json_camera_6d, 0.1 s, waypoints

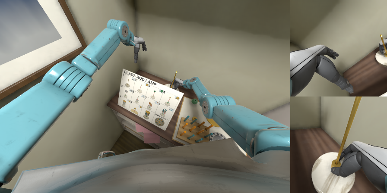R 224 -73 830, -47 52 72, -3 -82 58, 13, tips 15 27 124, 15 65 125, 7 45 63. L -29 -259 602, 10 47 88, -46 80 -38, 96, tips 15 12 123, 21 -106 124, 4 -106 125. Base. Camera 701, 0 -57 -82
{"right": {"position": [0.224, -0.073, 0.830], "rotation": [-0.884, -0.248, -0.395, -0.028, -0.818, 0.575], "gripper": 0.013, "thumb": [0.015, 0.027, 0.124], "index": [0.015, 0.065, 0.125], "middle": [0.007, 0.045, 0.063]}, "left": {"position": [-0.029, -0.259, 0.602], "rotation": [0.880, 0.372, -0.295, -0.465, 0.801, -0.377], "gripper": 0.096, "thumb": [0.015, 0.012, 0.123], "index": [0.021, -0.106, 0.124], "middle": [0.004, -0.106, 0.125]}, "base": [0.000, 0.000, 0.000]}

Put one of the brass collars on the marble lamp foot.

{"right": {"position": [0.224, -0.069, 0.836], "rotation": [-0.887, -0.245, -0.391, -0.026, -0.819, 0.573], "gripper": 0.013, "thumb": [0.015, 0.026, 0.124], "index": [0.015, 0.066, 0.125], "middle": [0.006, 0.044, 0.064]}, "left": {"position": [-0.030, -0.260, 0.602], "rotation": [0.880, 0.372, -0.296, -0.465, 0.801, -0.377], "gripper": 0.096, "thumb": [0.015, 0.012, 0.123], "index": [0.021, -0.106, 0.124], "middle": [0.004, -0.106, 0.125]}, "base": [0.000, 0.000, 0.000]}
